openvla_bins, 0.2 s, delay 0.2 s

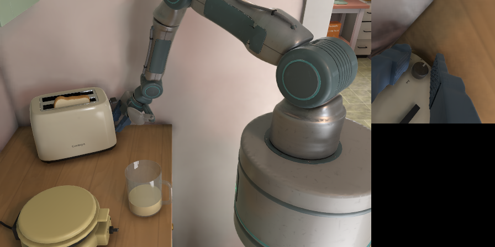R -255 15 1319, -56 60 57, 48 80 -37, 31. Camera 740, 0 -85 -53

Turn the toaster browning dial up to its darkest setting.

128 129 130 155 123 137 89
